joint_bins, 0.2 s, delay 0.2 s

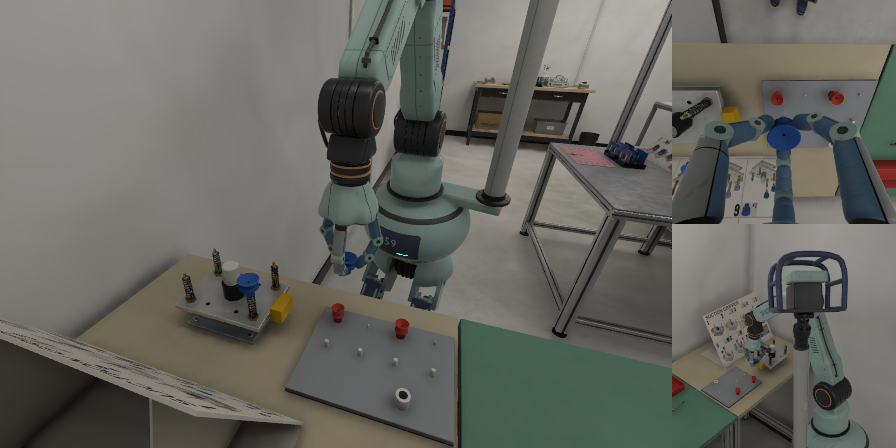R joints -7 16 107 0 48 -67, 445 62 147, 1 1 -100, 26 96 2, 25, tips 0 -21 145, 19 10 146, -17 9 145. Torso joints 278. Base. Camera 839 289 469, -74 -47 -48, -55 84 2

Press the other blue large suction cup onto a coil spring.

148 133 117 132 135 106 18 128 128 128 128 128 128 128 128 128 128 128 128 128
